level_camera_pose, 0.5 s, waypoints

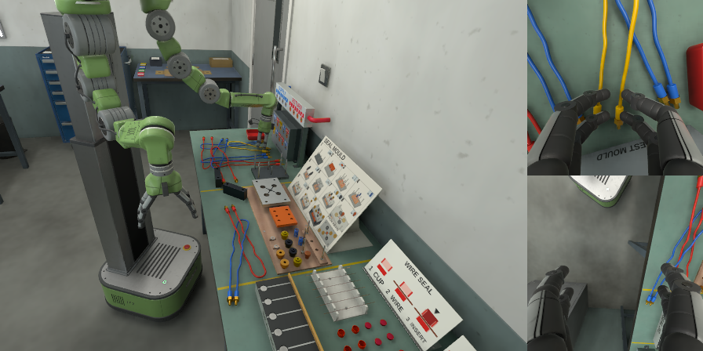R -241 569 678, 0 100 0, 93 0 36, 126, tips 18 -74 147, 18 74 147, -18 74 147, -18 -74 147. L 35 726 1498, -9 100 1, 9 0 100, 15, tips 18 16 146, 18 -15 146, -18 -15 146, -18 15 146. Base. Camera 756, 3 52 85, 100 -6 0
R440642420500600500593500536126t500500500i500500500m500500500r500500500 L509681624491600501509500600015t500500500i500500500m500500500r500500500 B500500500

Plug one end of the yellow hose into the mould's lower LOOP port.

L497675633494600499486500599013t500499501i500500501m500500501r500500501
